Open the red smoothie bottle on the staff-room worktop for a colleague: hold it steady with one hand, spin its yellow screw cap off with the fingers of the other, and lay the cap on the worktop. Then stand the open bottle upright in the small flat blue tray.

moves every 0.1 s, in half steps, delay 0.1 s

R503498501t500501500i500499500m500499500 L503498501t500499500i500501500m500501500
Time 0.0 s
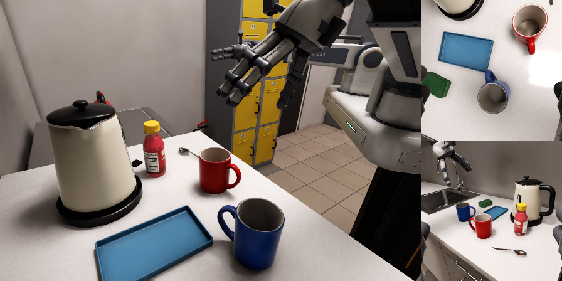C526 R520523464468507405405500532126t500425646i512574647m488574647e562519511 L518525339458590510571527565126t500575645i512426647m488426647e563482345

R496504493500502500500t500509500i500491500m500491500 L495500507496510500500t500491500i500509500m500509500
R489512481502504499500t500512500i500488500m500488500 L484502516488526500500t500488500i500512500m500512500
R481524467503506498500t500511500i500489500m500489500 L471506526480544498500t500489500i500511500m500511500
R474532459505508497500t500508499i500491499m500491499 L463510535475558496500t500492500i500511500m500511500
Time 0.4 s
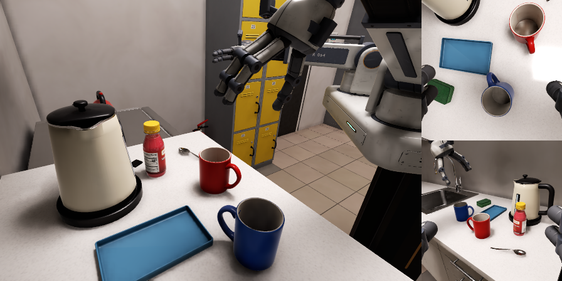C526 R518525461467508406406501533111t500435646i512563647m488563647e561519509 L516526341459591510579530554112t500565646i512436647m488436647e561482346

R469538451507510496500t500506500i500496500m500496500 L457512541472568495500t500493500i500511500m500511500
R465542444509512495500i500496500m500496500 L454512545473572497500t500494500i500511500m500511500
R464544442509514495500t500502501i500495500m500495500 L454512545473574497500t500494500i500511500m500511500
R464544442507514496500t500499500i500499500m500499500 L454512545473576497500t500494500i500511500m500511500
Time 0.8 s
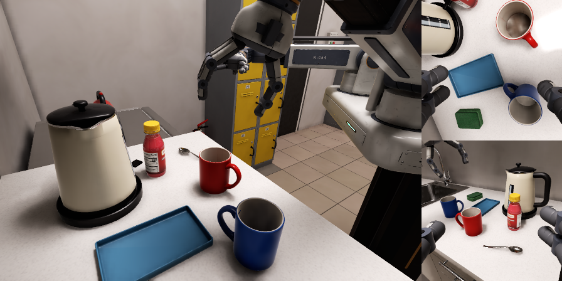C526 R510535449459515410409502541097t500442646i512556647m488556647e559524497 L506529351467594510594533497088t500556646i512450647m488450647e547482354

R464546442507514496500t500503500i500496500m500496500 L452512544475576496500t500493500i500504500m500504500
R461544441509514495500t500514501i500490501m500490501 L452512544475576496500t500492500i500504500m500504500
R463544440509514495500t500501500i500501500m500501500 L452510544477578497500t500491500i500503500m500503500
R464544442507512496500t500497499 L453512543479578496500t500501500
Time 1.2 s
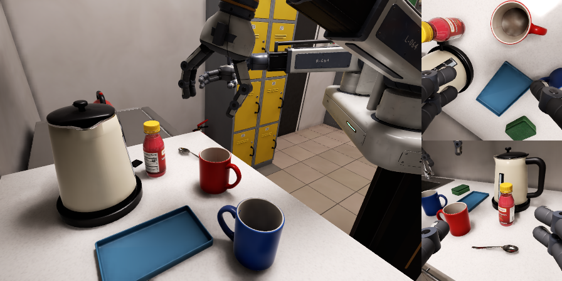C526 R502545437452521415413502550083t500450647i512550647m488550647e556529485 L496532360476597508578525442073t500547646i512457647m488457647e533483361

R464544442507512496500 L453512543481578495500t500492499i500510499m500510499
R463544440509514495500 L453512543482578497500t500497500i500501500m500501500
R463544440509514495500 L452512544484578496500
R464544442507512496500 L452510541484578496500t500499500
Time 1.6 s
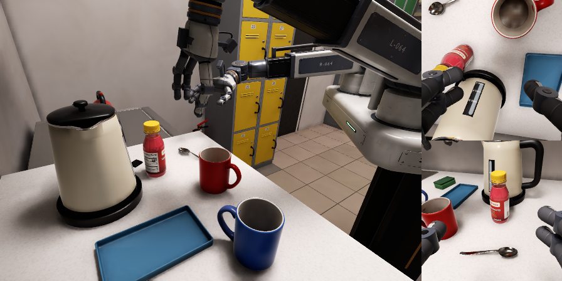C526 R494554426446526420418502557095t500443646i512555647m488555647e553533476 L487535368482598507541514410064t500543646i512462647m488462647e523483367

R464544442507512496500 L450510541485580495500
R463544440507512496500 L450512538487580494500
R463544440507514496500 L449512539487580494500
R463544440507514496500 L449510539490580494500
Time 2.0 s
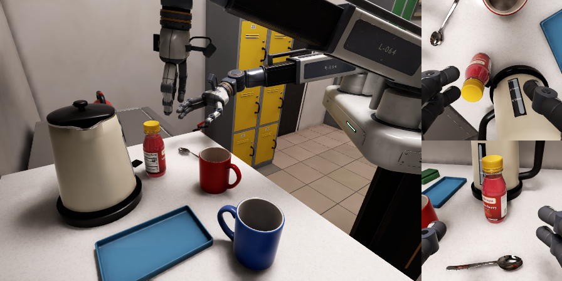C526 R485565412439533428424502565095t500443645i512555647m488555647e546540459 L475539377491600504479502402066t500542646i512459647m488459647e504485377

R465540444508512498500 L449510536492578493500
R465536448508508498500 L452510533493576492500
R468528456505506497500 L456510528493566492500
R473520465 L465508523494554494500
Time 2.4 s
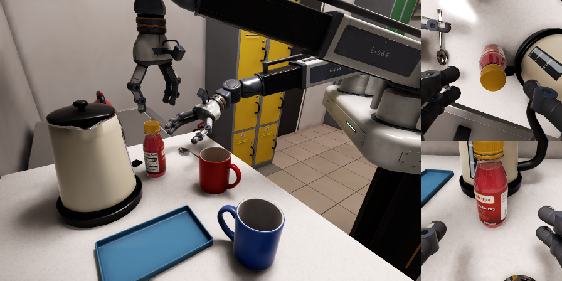C526 R477573401436537433428500569095t500443645i512555647m488555647e540545447 L464541384499600501432500427066t500542646i512459647m488459647e490486384

R483512480500502500500 L479502515496536498500
R495502491 L492498507500516500500
L501496502
R503496501
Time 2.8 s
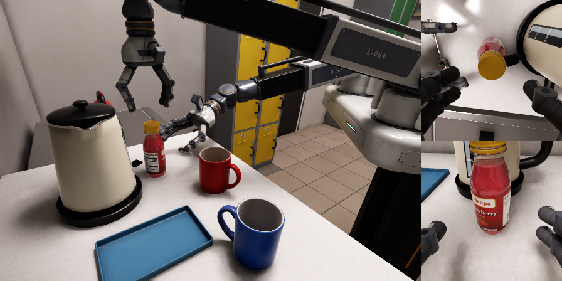C526 R474575399435537434429500570095t500443645i512555647m488555647e538546444 L461542385500600500421500439066t500542646i512459647m488459647e485487386

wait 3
R504494502 L505494501
L505492501
hold
R503496501
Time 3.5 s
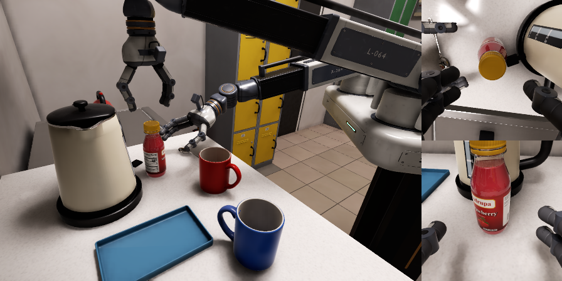C526 R475575399435537434429500570095t500443645i512555647m488555647e538546445 L461542385500600500421500438066t500542646i512459647m488459647e486487386

hold
R502498499t500506500i500497500m500497500
R491502489t500508500i500496500m500496500 L503498501
R480508477t500506500i500496500m500496500 L505500501
R469514467t500502500i500496500m500496500 L504502500
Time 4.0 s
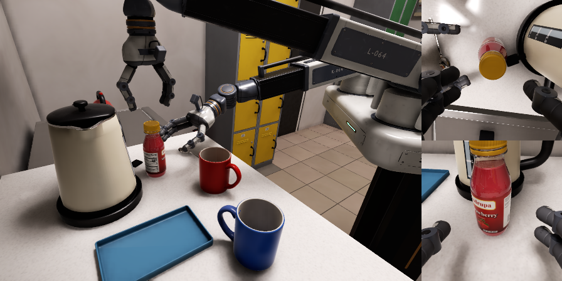C526 R473575397435537434429500570087t500449645i512553647m488553647e537546444 L461542386500600500421500438066t500542646i512459647m488459647e486487386

R465518463i500496500m500496500 L503504501
R467518463i500496500m500496500 L503506501
R473514469t500502500i500495500m500495500 L503508501
R480508477t500503500i500495500m500495500 L503508501
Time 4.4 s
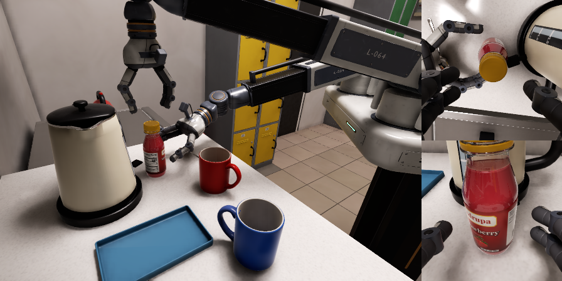C526 R465580389435537434429500570081t500450645i512548647m488548647e528551436 L462544386500600500421500438066t500542646i512459647m488459647e486488386

R486506483t500504500i500495500m500495500 L502508499
R492502491i500495500m500495500 L503508501
Rt500503500i500495500m500495500 L503508501
Rt500503500i500495500m500495500 L503506501
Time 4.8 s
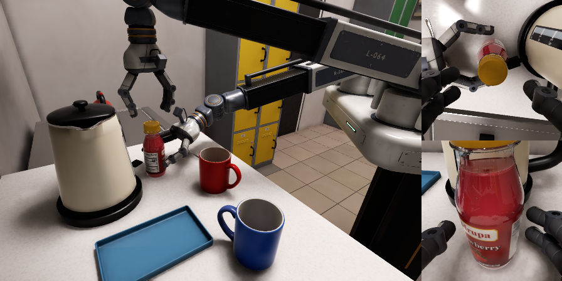C526 R463581387435537434429500570071t500454645i512542647m488542647e526552434 L462546385500600500421500438066t500542646i512459647m488459647e486490385

Rt500503500i500495500m500495500 L503506501
Rt500505500i500495500m500495500 L503504501
Rt500505500i500495500m500495500 L503504501
Rt500505500i500495500m500495500 L503504501
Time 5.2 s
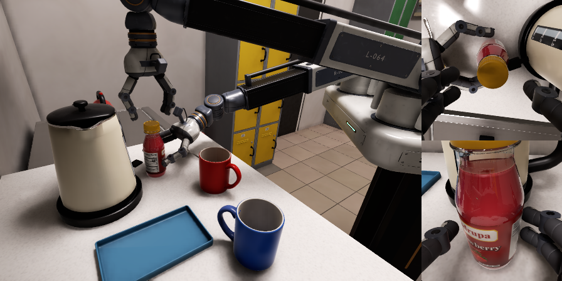C526 R463581387435537434429500570061t500458645i512536647m488536647e526552434 L462548385500600500421500438066t500542646i512459647m488459647e486492385

Rt500505500i500495500m500495500 L504504500
Rt500505500i500495500m500495500 L503502501
Rt500505500i500495500m500495500 L502502499
Rt500501500i500495500m500500499 L502502499
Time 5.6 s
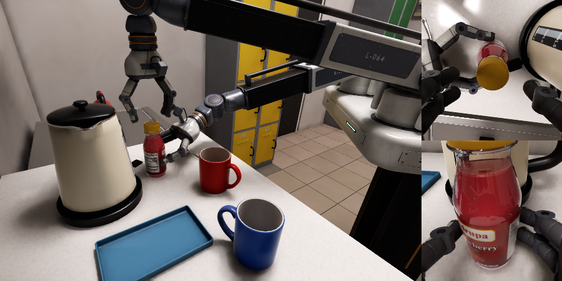C526 R463581387435537434429500570052t500463646i512532647m488533647e526552434 L462549385500600500421500438066t500542646i512459647m488459647e486493385

Rt500508499i500494499m500494499 L503502501
Rt500518496i500487497m500487497
Rt500527492i500481494m500480495
hold
Rt500526492i500479494m500479494
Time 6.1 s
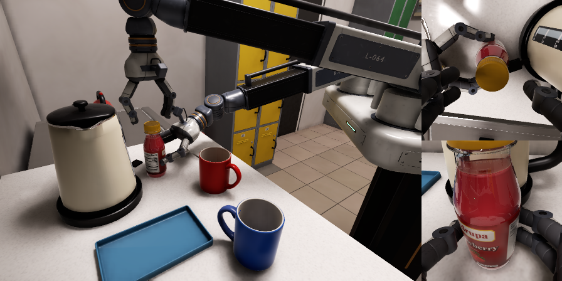C526 R463581387435537434429500570047t500466645i512530646m488530646e526552434 L462550385500600500421500438066t500542646i512459647m488459647e486494385

Lt500497500i500503500m500503500
Rm500480495 L504504500t500495500i500505500m500505500
L505512501t500495500
R503498501 L505520501t500495500i500505500m500505500
L504520502t500495500i500505500m500505500
